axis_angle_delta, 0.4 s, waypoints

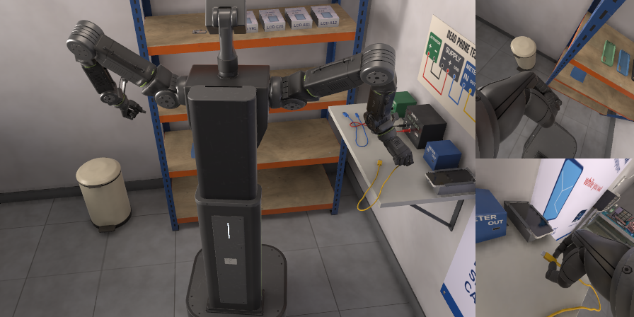R 30 -608 66, 10 -23 -97, -81 -58 5, 3, tips 14 28 90, 15 48 92, 5 38 53, -9 35 47, -18 35 43. L 272 393 113, 25 -78 -57, -53 -60 60, 0, tips 18 -37 68, 15 -40 105, 5 -37 63, -8 -33 56, -19 -32 50. Base. Camera -1220 -173 1026, 79 10 -60, 9 -99 -4

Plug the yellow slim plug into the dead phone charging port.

right position: -5.1 0.0 -0.9; rotation: -0.15 -0.19 -0.97 18.7; gripper: 0.0; thumb: 0.1 1.2 -0.6; index: 0.2 -1.1 -0.6; middle: 0.0 0.0 0.1; ring: 0.0 0.0 0.0; little: 0.0 0.0 0.0
left position: 0.0 0.0 0.0; thumb: 0.0 0.0 0.0; index: 0.0 0.0 0.0; middle: 0.0 0.0 0.0; ring: 0.0 0.0 0.0; little: 0.0 0.0 0.1
base: 0.0 0.0 0.0
